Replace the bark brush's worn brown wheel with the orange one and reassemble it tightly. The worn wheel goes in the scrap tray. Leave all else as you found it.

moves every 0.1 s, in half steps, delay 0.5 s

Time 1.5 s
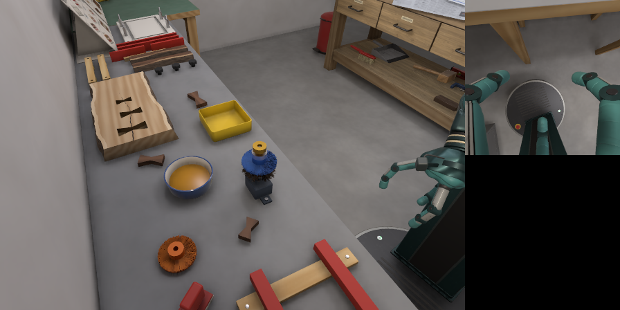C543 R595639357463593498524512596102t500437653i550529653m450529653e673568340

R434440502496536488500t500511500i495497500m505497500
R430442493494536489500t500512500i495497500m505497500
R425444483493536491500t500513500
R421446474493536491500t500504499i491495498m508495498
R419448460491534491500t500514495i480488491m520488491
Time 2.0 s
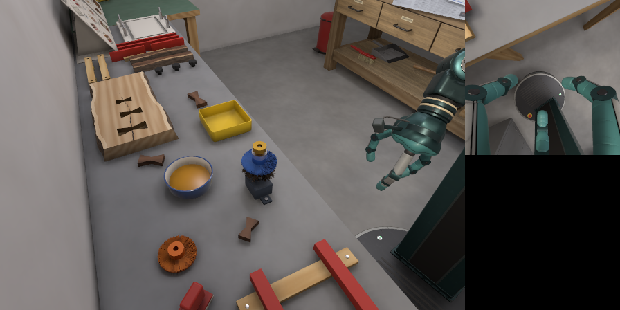C543 R579620366480598508556504583068t500451653i534520653m466519653e662573353

R419452450491532491500t500504499i497498499m503498499
R424460443491530491500t500501501i506504502m494504502
R434466441491526491500
R450474451493518493500
R468484466495512497500
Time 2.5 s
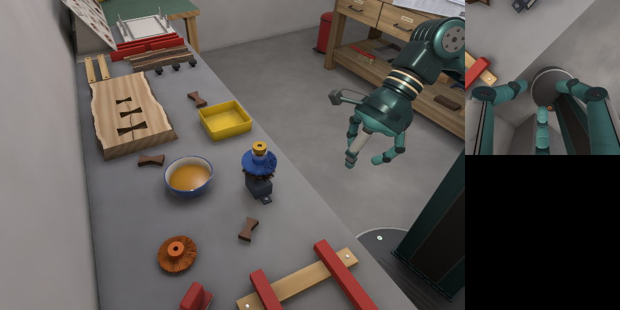C543 R561606361491599507578503563047t500464652i526515652m474515652e643575360

R485492482496506499500
R495496495498502500500
hold
hold
hold
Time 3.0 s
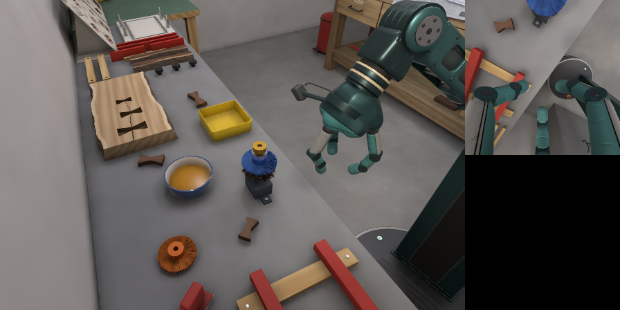C543 R544597347500600501590500543049t500467653i528516653m472516653e619571358

B504500495
B513500482
B525499464
B536498449
R491506498 B544498440
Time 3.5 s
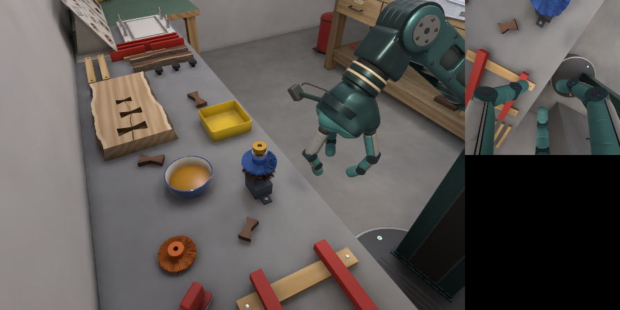C543 R542596346500600500591500542049t500467653i528516653m471516653e616570357

R492504500 B548497435
B547497434
B543498441
B535498454
B524499467
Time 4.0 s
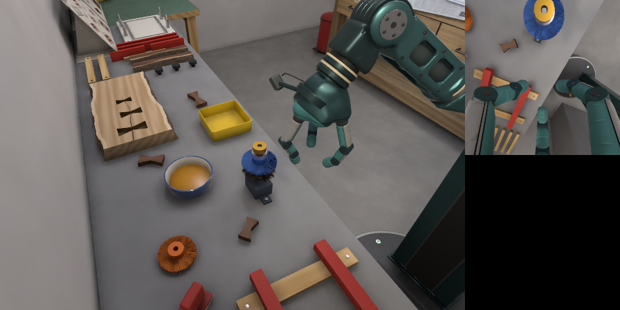C543 R531596354499600500595501531049t500467653i528516653m471517653e607570357

R506498499 B511500485
R507498496
hold
R504496500
hold
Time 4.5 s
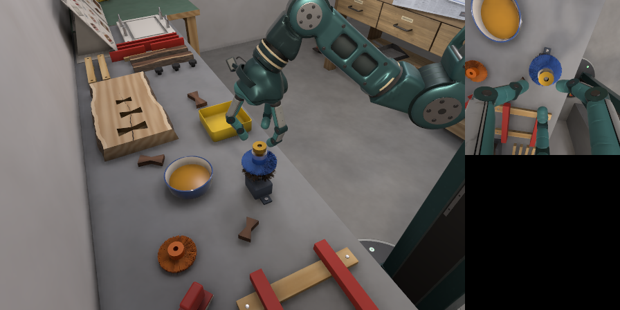C543 R509596372500600500600500510049t500467653i528516653m471517653e585570358

hold
hold
hold
hold
R507506501t500501500m501500500
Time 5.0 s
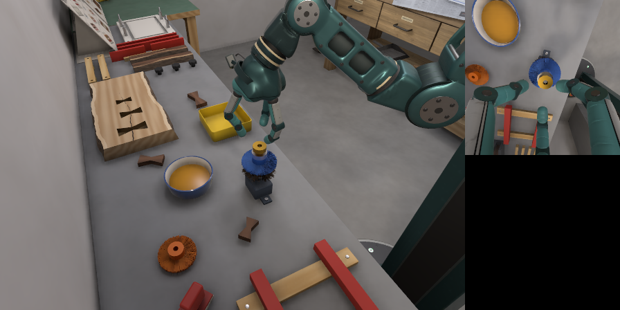C543 R509596373500600500600500508049t500467653i528516653m471517653e582570358

R508516502
R511532503
R511542503t500502500i498499500m502499500
R508542502t500505499i494496498m506497498
R504534503t500502500i498499500m502499500
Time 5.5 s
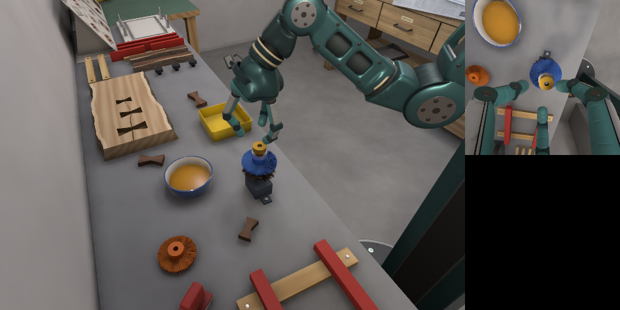C543 R509597373500600500600500508049t500467653i528516653m471516653e582571358

R503524501
R500516500
R500510500t500499500
hold
R500500500
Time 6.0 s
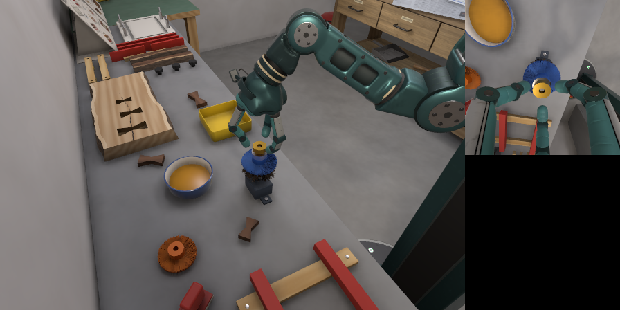C543 R511605373500600500600500508042t500471652i525515652m475515652e587572357

Rt500503500i497499500m502499500
Rt500505500i496497500m504498500
hold
Rt500505500i495497500m504497500
Rt500505500i496497500m504497500
Rt500505500i496497500m504497500
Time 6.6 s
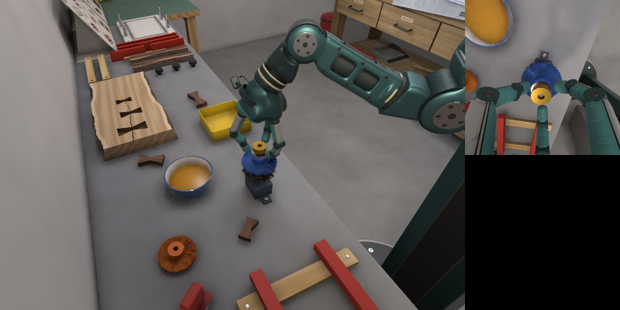C543 R511608373500600500600500508043t500470652i526515653m474515652e589572357

Rt500499500i495497500m504497500
Ri499500500m504497500
Rt500503499i498499499m501499499
Rt500517493i483490490m516490490
Rt500527487i471483480m528484480
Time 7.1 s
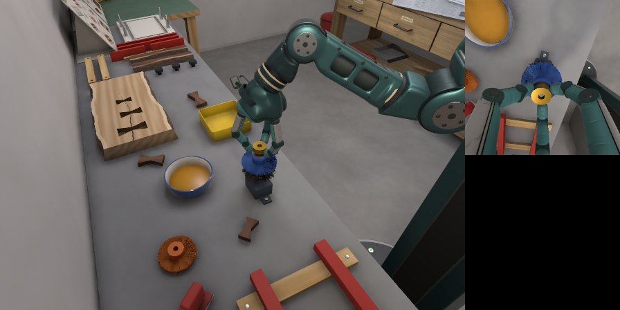C543 R511608373500600500600500508030t500476653i520511653m480512653e589572357

Rt500527486i470483479m529483480
Rm528484481
Rt500529484i468482476m531482477
Rt500532481i465480472m534481473
Rt500535479i463479468m537479469
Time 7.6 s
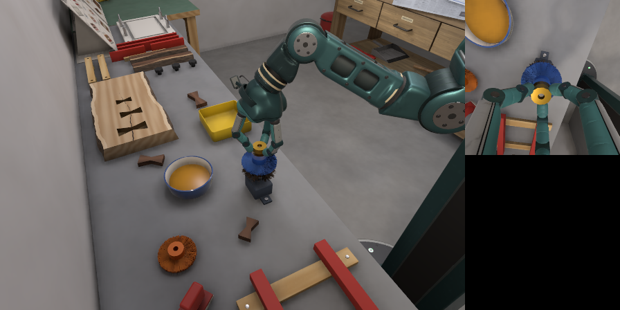C543 R511608373500600500600500508024t500477652i517510652m483510652e589572357

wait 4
R499496498
hold
hold
R500496500500472500500
R500496500500444500500
R499496498500432500500
R499496498500430500500
R499496498497430499500t500535478i463479469m536479470
R499496498499430498500
R499496498500432500500
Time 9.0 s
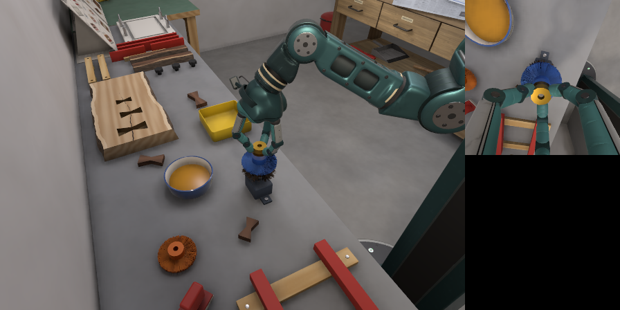C543 R511609374500600500599500515023t500478652i516509651m485509651e588572357

R500496496500436500500t500527485i470483479m529484480
R500496496500460500500t500510496i489494495m511494495
R500496496499486498500t500499500i500500501m500500501
Rt500499500i501500500m499500500
R500498496500500500500t500498500i501501499m499501499
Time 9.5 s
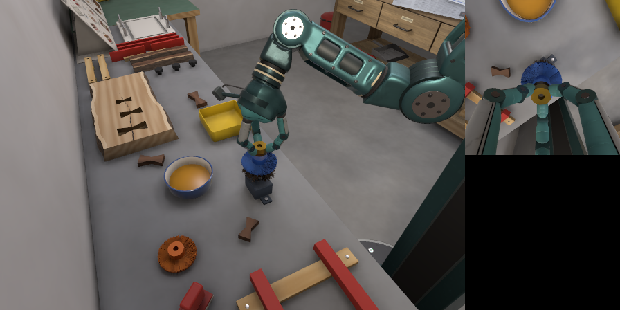C543 R511609374500600500566500575023t500478652i516509651m484509651e581569363

Rt500498500i501500499m499501499
Rt500495500i504503499m495503499
R502502499t500495500i507504499m492505500
Ri507504499
Ri504502500m496502501
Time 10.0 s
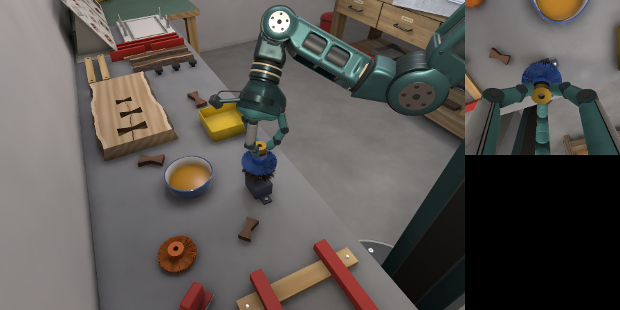C543 R511608374500600500546501589028t500476653i519511653m482510653e578568364

R501500502498504501500t500497500i503501501m497502501
R500506509486518508500t500493500i505503501m495503500
R500512516471534518500t500494500m495503500
R503514521464546526500
R506514524467548527500
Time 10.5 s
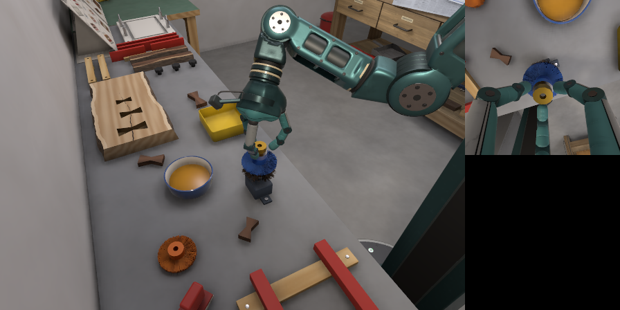C543 R511608373499600500546501589042t500471653i525515652m475514652e578568364

R505510522476536522500
R505506518488522516500
R518504499495510507500
R534502484
R552500483
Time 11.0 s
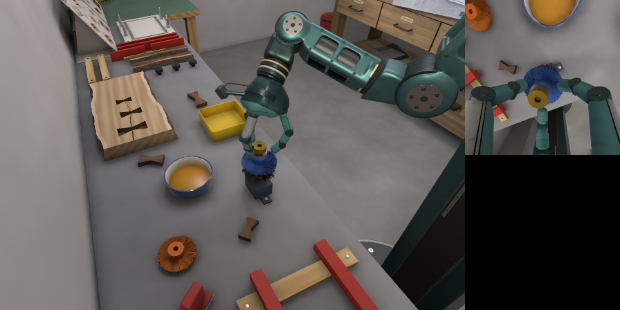C543 R510610376486598484563521575055t500464653i531518653m469518652e585570365

R565500490t500505499
R559500504t500512498
R538498520t500515497
R502498529t500510498
R467502527t500501500
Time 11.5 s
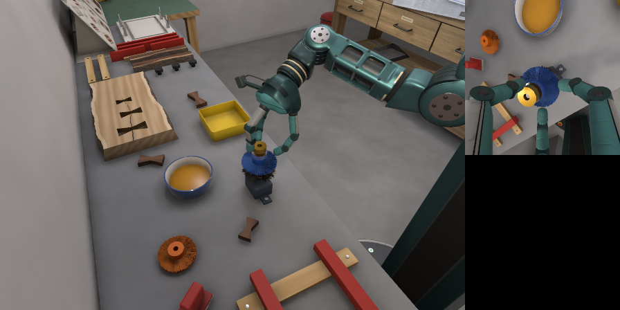C543 R514611378470592476572538558059t500459653i531518653m469518652e596573362

R443502517t500497501
R437500505
R445500491t500487504
R465502474t500481505
R501502468t500485503
